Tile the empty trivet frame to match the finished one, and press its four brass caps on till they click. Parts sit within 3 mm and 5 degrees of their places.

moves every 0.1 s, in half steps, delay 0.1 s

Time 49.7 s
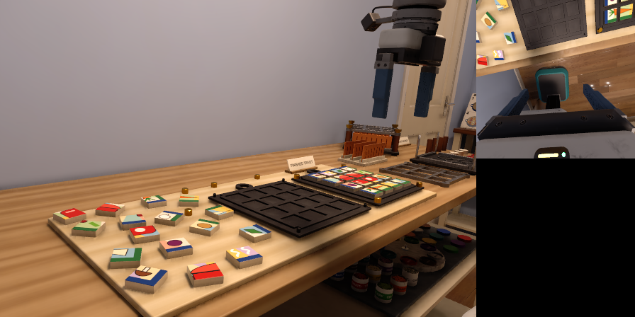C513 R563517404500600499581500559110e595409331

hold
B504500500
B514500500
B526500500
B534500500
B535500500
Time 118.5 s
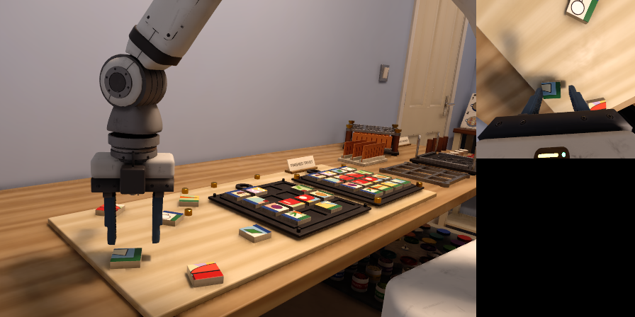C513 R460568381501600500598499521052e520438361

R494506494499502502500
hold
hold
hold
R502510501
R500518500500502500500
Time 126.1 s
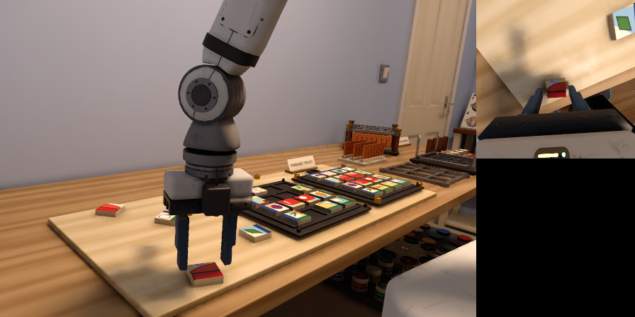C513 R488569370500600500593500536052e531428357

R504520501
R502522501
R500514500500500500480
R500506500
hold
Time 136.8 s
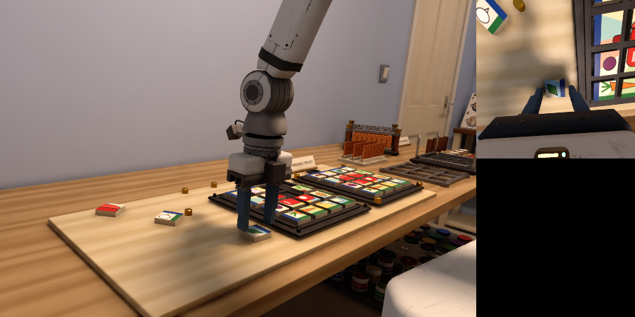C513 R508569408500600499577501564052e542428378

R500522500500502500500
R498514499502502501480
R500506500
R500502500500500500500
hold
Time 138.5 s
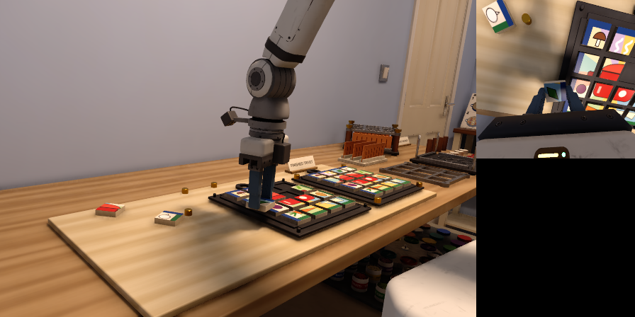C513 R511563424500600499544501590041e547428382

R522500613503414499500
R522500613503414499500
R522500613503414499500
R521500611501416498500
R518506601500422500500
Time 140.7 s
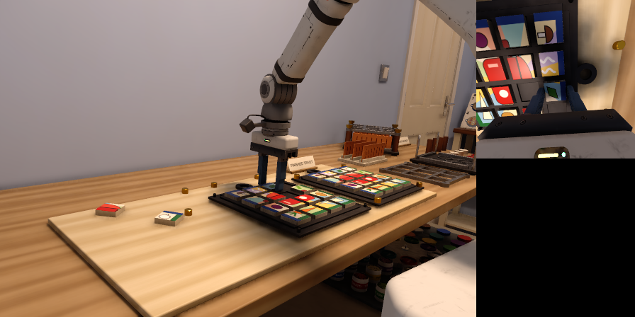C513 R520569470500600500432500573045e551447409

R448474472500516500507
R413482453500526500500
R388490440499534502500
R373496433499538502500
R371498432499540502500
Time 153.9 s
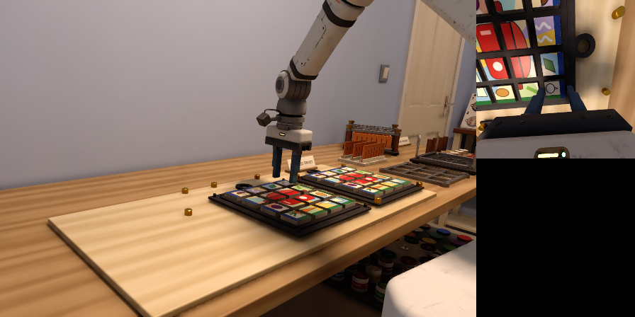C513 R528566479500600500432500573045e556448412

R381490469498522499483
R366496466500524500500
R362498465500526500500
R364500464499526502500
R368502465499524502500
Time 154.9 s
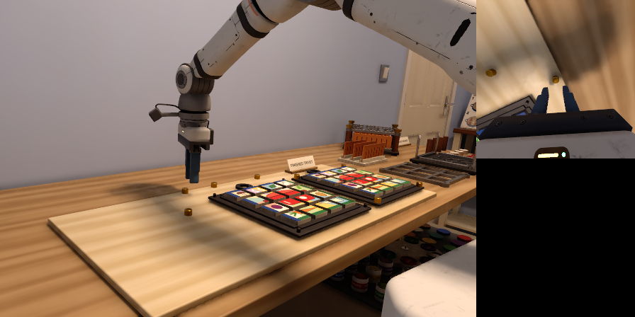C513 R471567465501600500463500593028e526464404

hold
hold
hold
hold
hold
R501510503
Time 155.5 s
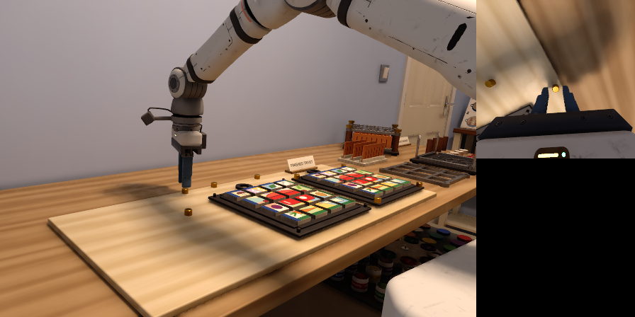C513 R468569464500600500464500593028e524466404

R503518503
R502522501
R500514500500500500480
hold
R500502500
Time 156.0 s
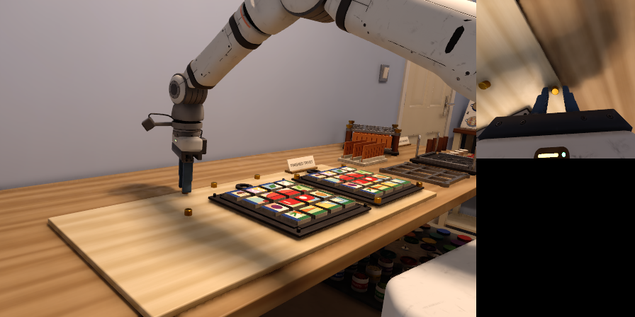C513 R469573465500600500464500593028e524468405

hold
hold
hold
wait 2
R500484500
R505468498
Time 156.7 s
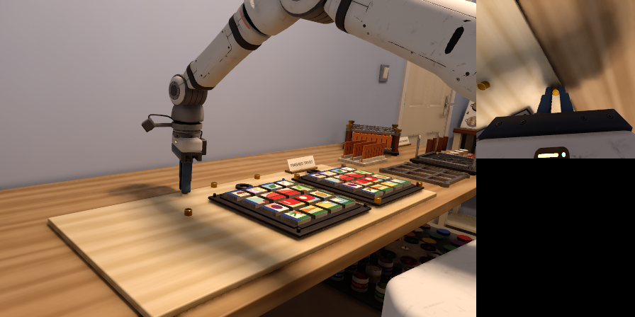C513 R469573465500600500464500593014e524468405

R525456483502504501500
R550458466500510500500
R572472451500516500500
R582490446498516499500
R570504452498514499500
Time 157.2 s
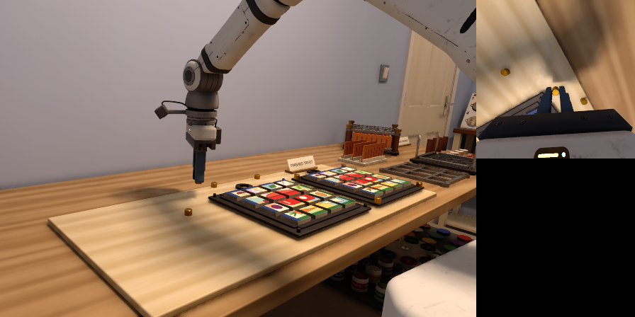C513 R479565458500600501472499596014e530455401

R545508469
R520506486500504500500
hold
hold
R500500500
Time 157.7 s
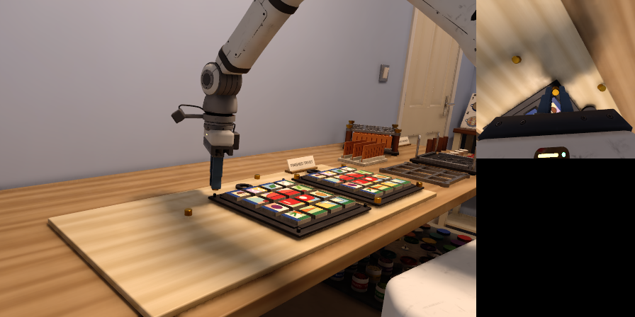C513 R487566452500600500477500597014e535447398

hold
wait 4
R500506500
R500512500
R499516502
R499516502
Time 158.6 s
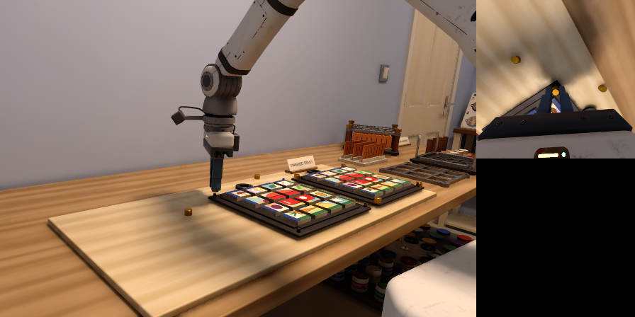C513 R487567452500600500477500597014e534448398

R500512500
R501512498
hold
R500502500
hold
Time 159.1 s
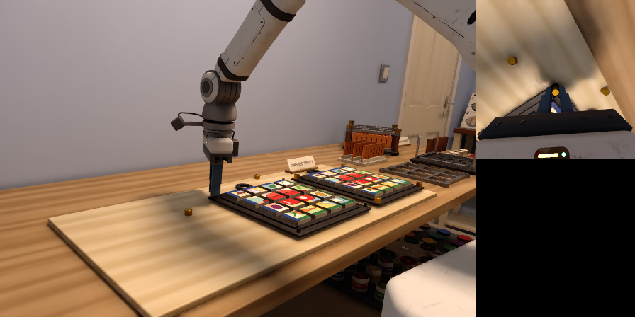C513 R487570452500600500477500597014e533449399

hold
R500502500500500500510
R500502500500500500507
hold
R500500500
R500494500
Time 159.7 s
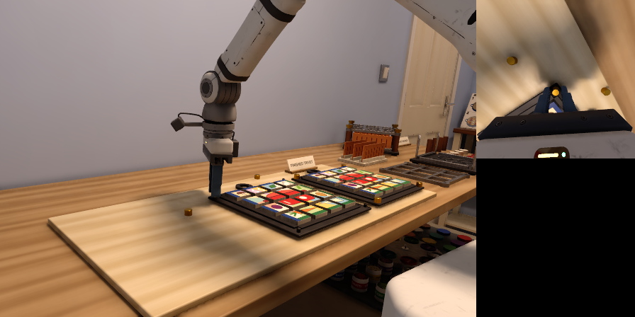C513 R487570452500600500477500597021e533450399

R501486498
R500484500
R500486500
hold
hold
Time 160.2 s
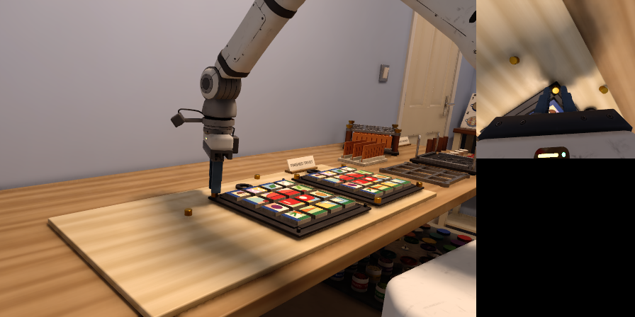C513 R487567452500600500477500597021e534448398

R500498500500500500479
hold
hold
hold
hold
hold
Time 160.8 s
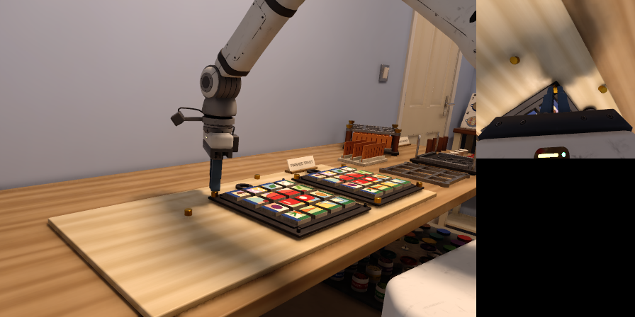C513 R487567452500600500477500597002e534448398

R501502498
R501510498
R500518500
R500522500
R500526500
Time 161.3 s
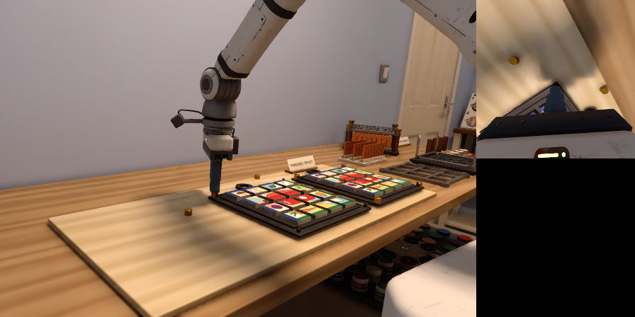C513 R487568452500600500477500597000e534449399

R500530500
R500534500
hold
hold
R501516503
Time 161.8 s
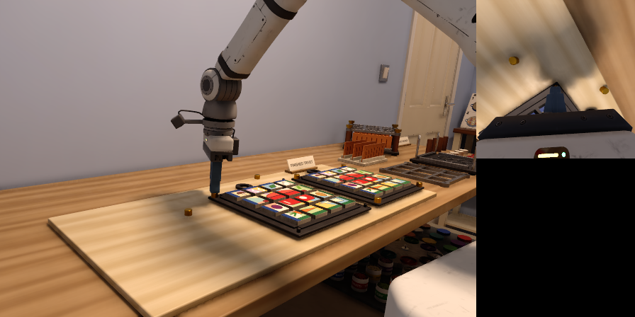C513 R487568452499600501477499597000e533449399

R502500501
R502486501
R499476496
R485474471500496500500
R468482440500490500528
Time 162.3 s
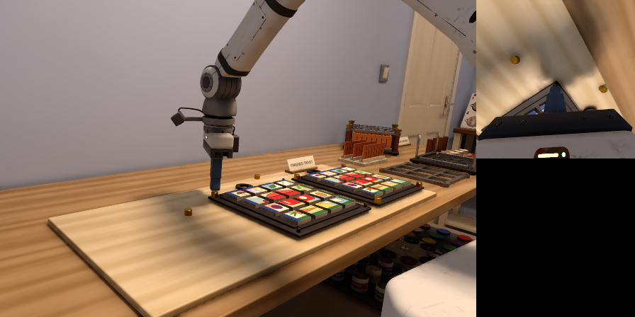C513 R487566452500600500477500597000e534448398

R452500412500484500500
R450514400500484500500
R459524418500486500500
R472524446500492500500
R488516475500496500500
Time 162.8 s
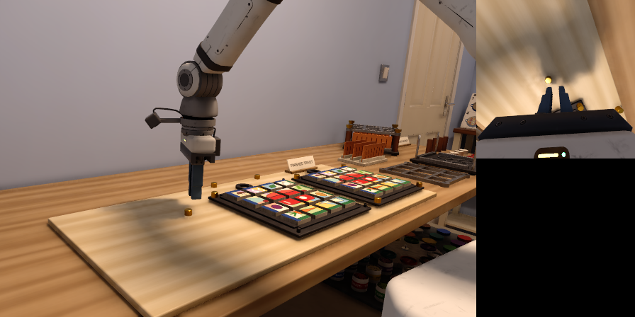C513 R477567433500600500466500594017e529444388

hold
hold
R500500500
R500500500
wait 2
R500510500
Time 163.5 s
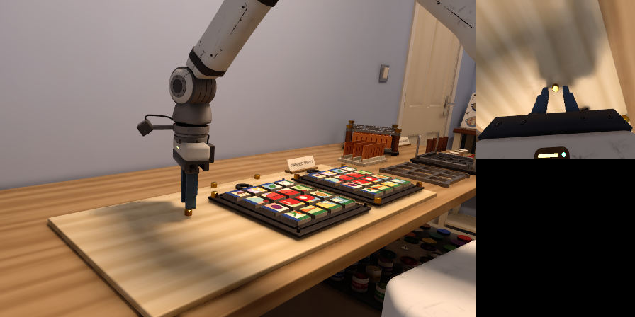C513 R475569430500600500465500593028e527445387

R500520500
R500522500
R500514500500500500480
hold
hold
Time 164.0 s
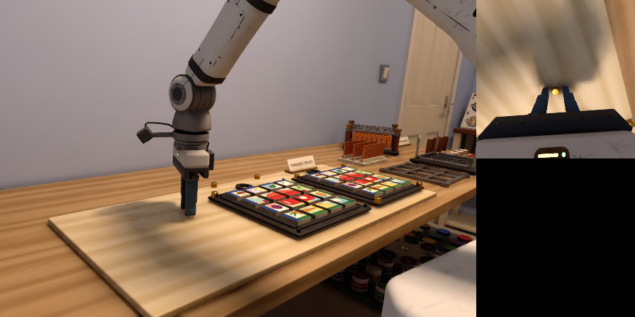C513 R475573430500600500465500593025e526447388

R500500500
hold
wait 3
R500486500
R503470497500498500500
R523458489500488500500
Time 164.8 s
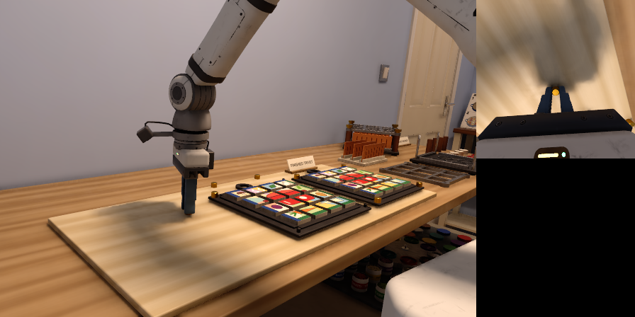C513 R475571430500600500464500593014e526447388

R549460481500476500500
R581470469500460500500
R603482459500450500500
R616492453501444498500
R618496454501442498500
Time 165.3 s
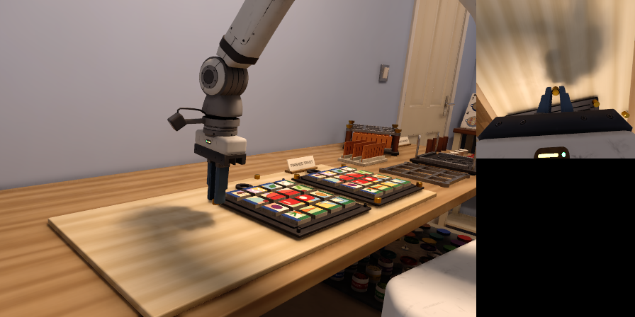C513 R492564423499600500439499579014e536435383

R617500456501440498500
R615502455499442497500
R605504458499446497500
R591508464501454498500
R566508474501466498500
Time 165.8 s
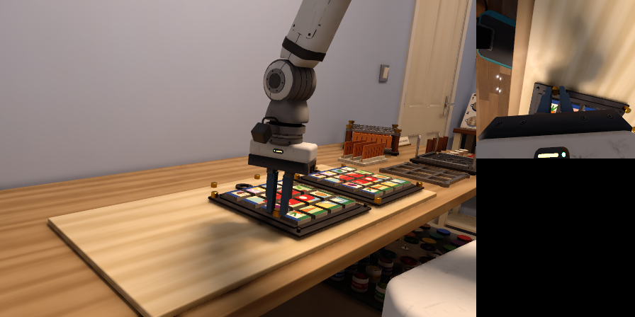C513 R520564411500600500409500541014e550424378

R542508483500480500500
R519504494500490500500
hold
hold
hold
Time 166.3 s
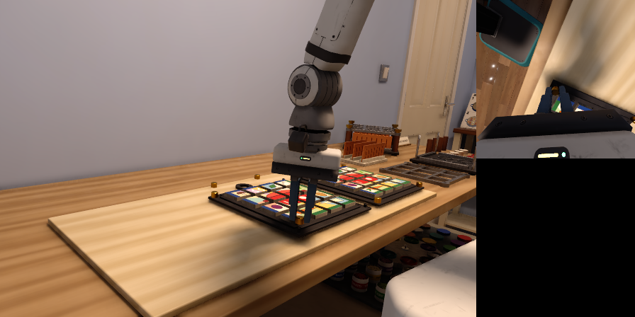C513 R528565408500600500404500528014e554422377

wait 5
R501506498
R501512498
R501516498
R500516500
R500514500
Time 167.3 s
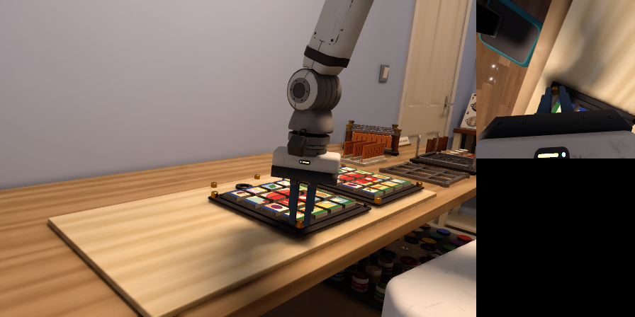C513 R527567408500600500404500528014e553423378

R500510500
hold
hold
hold
R500502500500500500510
R500502500500500500507
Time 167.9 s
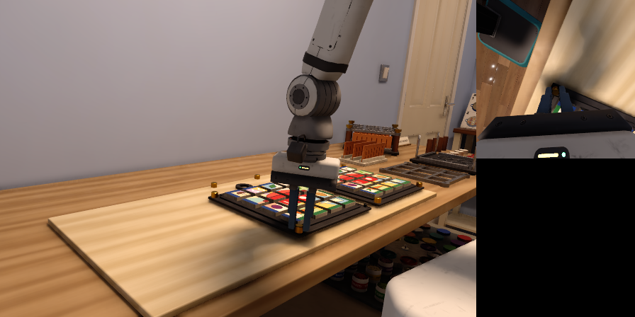C513 R527569408500600500404500528014e552425380

hold
hold
R500494500
R501486498
R501484498
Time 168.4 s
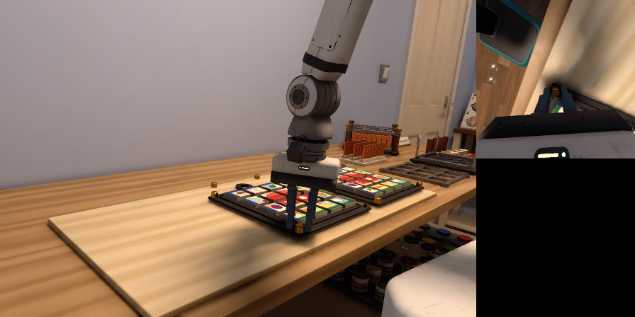C513 R527569408500600500404500528021e552425380

R500488500
hold
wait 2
R501500498500500500479
hold
hold
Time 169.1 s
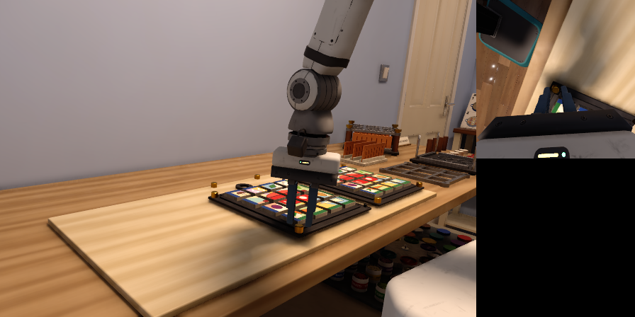C513 R527567408500600500404500528021e553423378

hold
hold
hold
R500504500
R500514500
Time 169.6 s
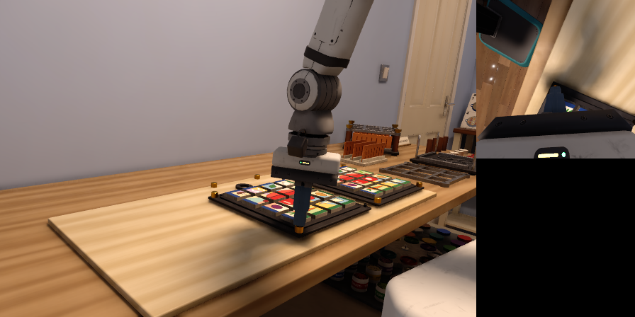C513 R527567408500600500404500528000e553423378

R500520500
R500524500
R500528500
R500532500
R500534500
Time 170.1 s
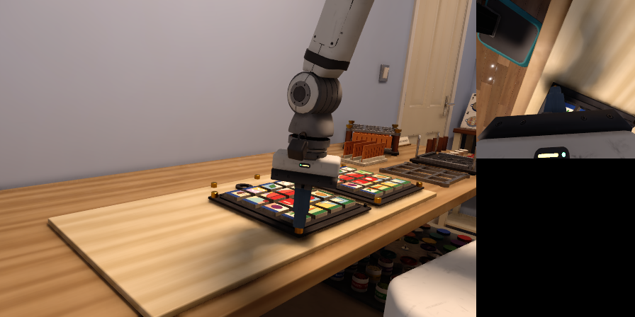C513 R527568408499600501404499528000e552424379

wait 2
R500516500
R500500500
R500488500
R499476504500502500500
R488476521500514500500
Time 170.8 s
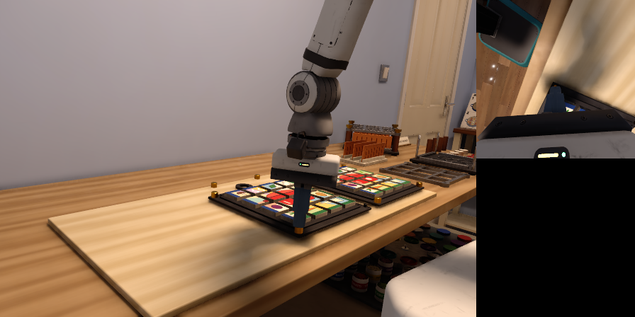C513 R527567408500600500404500528000e553424378

R474484546500530500528
R455492575500552500500
R441494596500566500500
R435496609499574502500
R432500610499576502500
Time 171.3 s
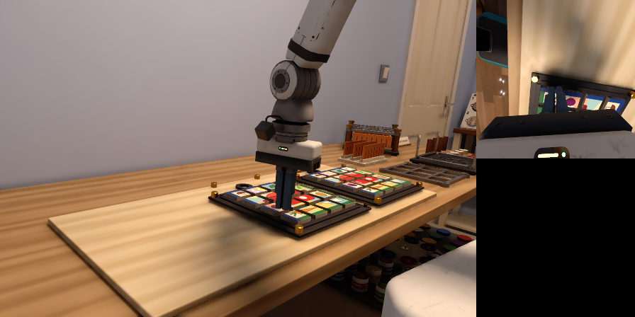C513 R519564421500600500418500557007e551426382

R432500610500576500500
R433500608500574500500
R434500611502574501500
R434500611501576503500
R435498609501576503500
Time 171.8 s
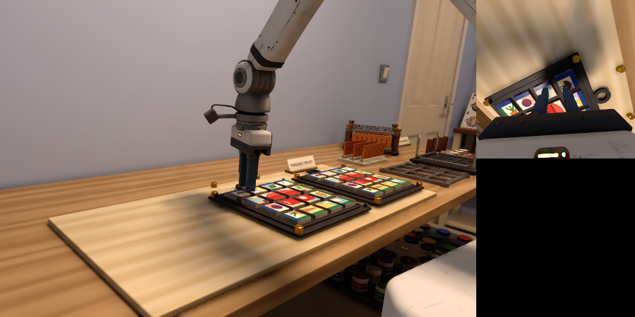C513 R503564449500600500469500595028e543439396

R435502607499574502500
R441512598500568500500
R447524585502560501500
R461526563502544501500
R475520540502526501500
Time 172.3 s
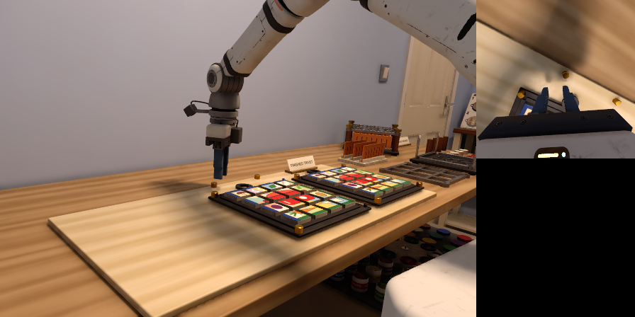C513 R488566475501600499529500596028e535460409

R490510518502512501500
R496504505
hold
hold
hold
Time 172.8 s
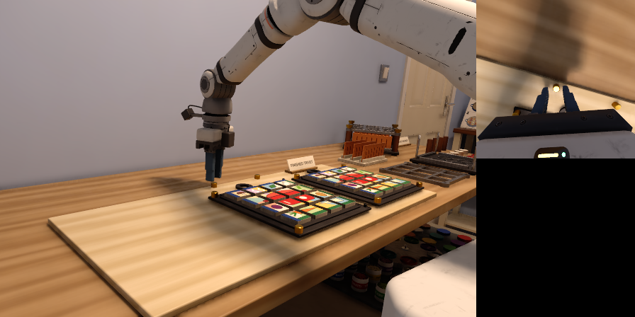C513 R485569480500600500541500591028e533467412

R502510501
R501520503
R501522503
R500514500500500500480
R500506500
hold
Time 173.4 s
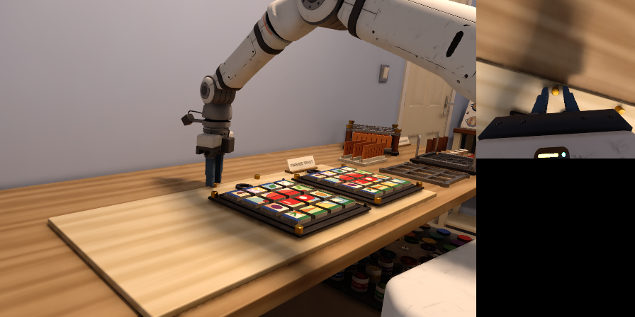C513 R485573480500600500541499591026e532469413

R500500500
hold
hold
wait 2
R500484500
R504468499499502502500
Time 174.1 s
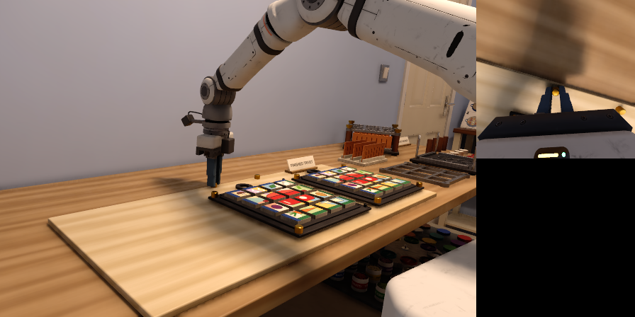C513 R485573480500600500541499591014e532469413

R525456507499516502500
R554458515500532500500
R591468525498550499500
R616480532498564499500
R630492534500574500500
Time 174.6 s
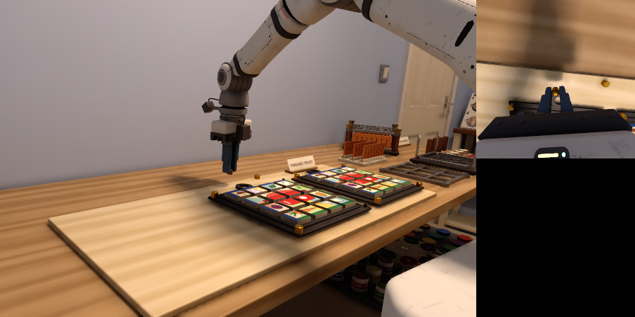C513 R497564483500600500562500578014e539462413

R630498534500574500500
R619506531500568500500
R603510527500558500500
R574512519500542500500
R545508511500526500500
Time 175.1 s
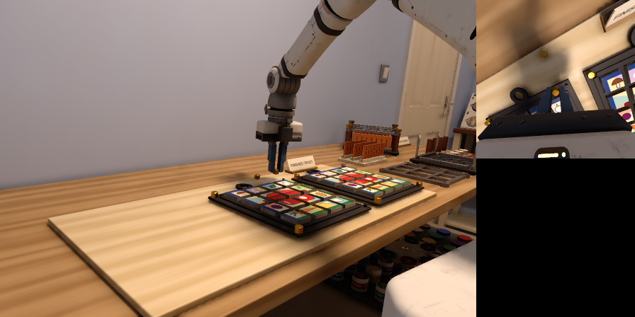C513 R526565491500600500595500531014e554456417

R521506505501512498500
R506502502501504498500
hold
hold
hold
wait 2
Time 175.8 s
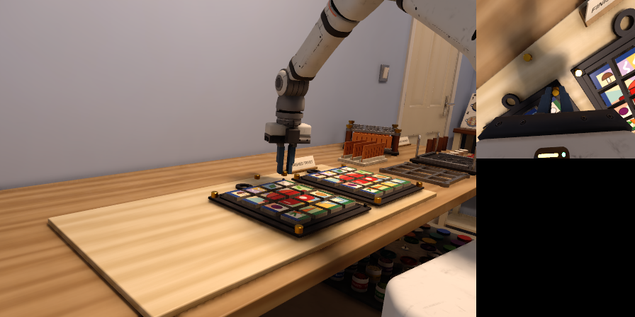C513 R530566492500600500597500523014e557456419

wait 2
R501506503
R501514504
R501518504
R499516502
R500512500
R500510500
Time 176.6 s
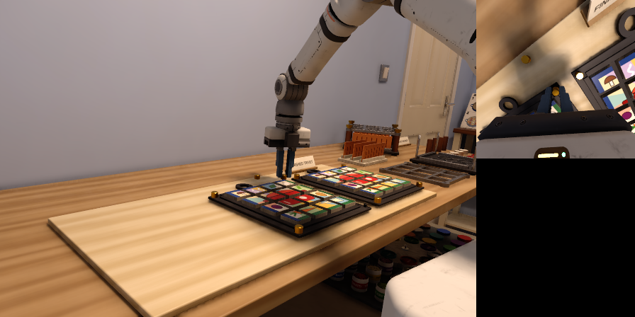C513 R530569493500600500597500523014e557458420

hold
hold
R500502500500500500510
R500502500500500500506
hold
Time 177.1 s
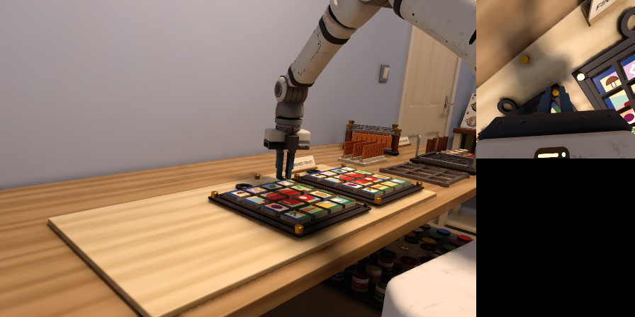C513 R530570493500600500597500523015e557458420

hold
R500498500
R501490498
R500482500
R500482500
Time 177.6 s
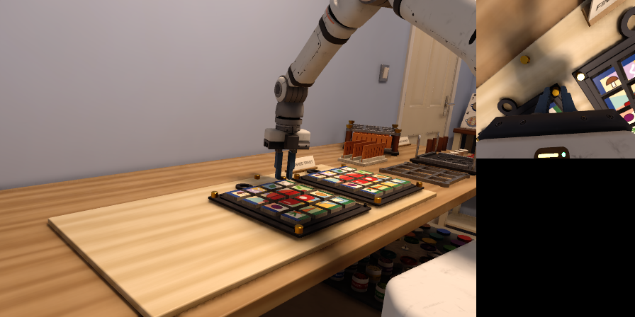C513 R530569493500600500597500523020e557458420

R500490500
hold
R500498500500500500479
hold
hold
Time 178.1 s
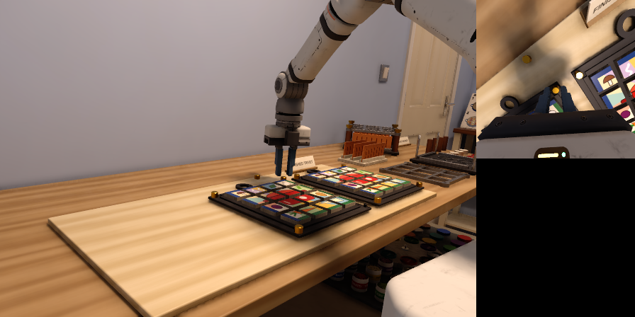C513 R530567493500600500597500523020e557457419

hold
hold
hold
R503502499
R503510499
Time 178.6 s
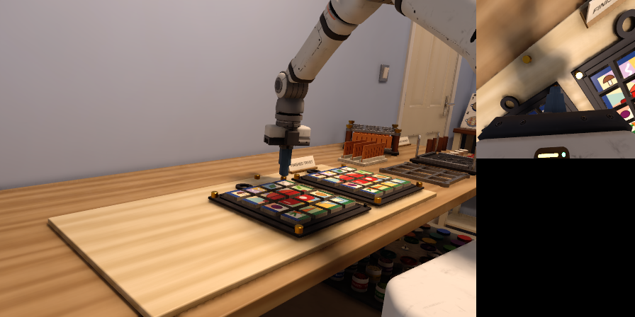C513 R530567493500600500597500523000e557457419

R500518500
R500522500
R500526500
R500532500
R500534500
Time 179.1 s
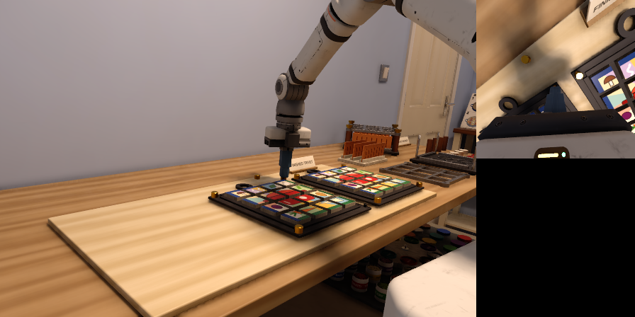C513 R531568493500600501597500523000e557458420

R500534500
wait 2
R500516500
R500500500
R500486500
R492476506500502500500
